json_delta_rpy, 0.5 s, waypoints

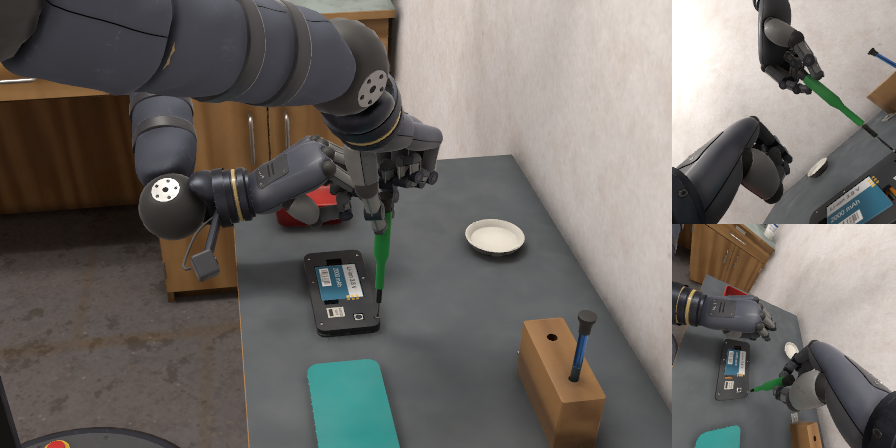R 503 -150 1021, 8 -3 -100, 32 95 0, 2, tips 15 36 124, 15 62 125, 7 45 63, -10 43 56, -22 42 51. L 490 -36 961, 83 26 -49, -51 2 -86, 0, tips 21 -44 81, 17 -48 124, 6 -44 74, -10 -40 66, -23 -38 60. Base. Camera 509 -868 1489, -6 83 -56, 100 7 -1

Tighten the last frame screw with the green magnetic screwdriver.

{"right": {"position": {"x": 4.5, "y": 0.1, "z": -0.2}, "grip": 0.00, "thumb": {"thumb_x": 0.6, "thumb_y": 9.1, "thumb_z": -2.9}, "index": {"index_x": 1.5, "index_y": -9.1, "index_z": -2.7}, "middle": {"middle_x": 0.0, "middle_y": 0.1, "middle_z": 0.0}, "ring": {"ring_x": -0.2, "ring_y": -0.7, "ring_z": -0.4}, "little": {"little_x": 0.6, "little_y": -0.7, "little_z": 0.6}}, "left": {"position": {"x": 0.1, "y": 0.0, "z": 0.0}, "thumb": {"thumb_x": -0.1, "thumb_y": 0.1, "thumb_z": -0.1}, "index": {"index_x": -0.4, "index_y": 0.2, "index_z": 0.6}, "middle": {"middle_x": -0.1, "middle_y": -0.2, "middle_z": 0.7}, "ring": {"ring_x": 0.3, "ring_y": 0.1, "ring_z": -0.3}, "little": {"little_x": 0.0, "little_y": 0.0, "little_z": -0.1}}, "base": {"forward": 0.2, "left": -0.1, "turn_left": 0.0}}
